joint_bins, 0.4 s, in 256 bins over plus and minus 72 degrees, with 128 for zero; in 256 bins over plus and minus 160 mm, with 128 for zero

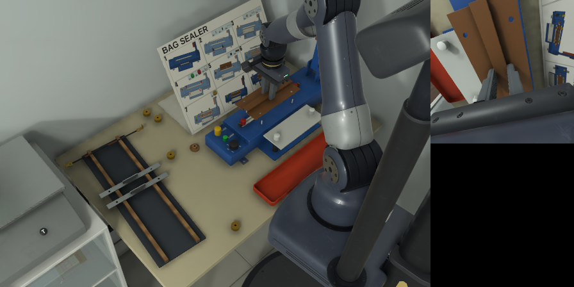R joints 27 40 93 0 48 -111, 448 -197 134, 0 0 -100, 100 -10 0, 20. Torso joints 532. Base. Camera -176 714 1185, 44 -47 -76, -73 -68 0

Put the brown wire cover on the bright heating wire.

131 135 127 128 122 125 1 128 128 128 128
